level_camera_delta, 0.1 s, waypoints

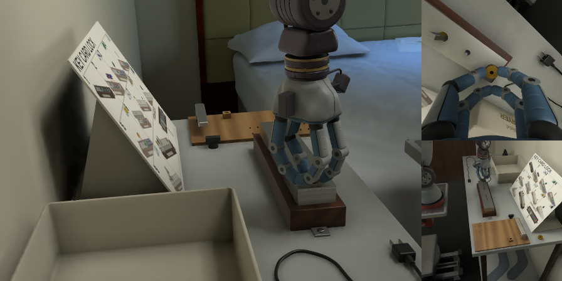R 124 323 684, 1 100 0, 67 -1 -74, 16, tips 18 -16 146, 18 16 145, -18 4 141, -18 -5 141. Camera 1205, -2 36 93, 100 5 0

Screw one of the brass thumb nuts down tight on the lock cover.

R496500514501610500486t501531483i500459474m500472481r500528482
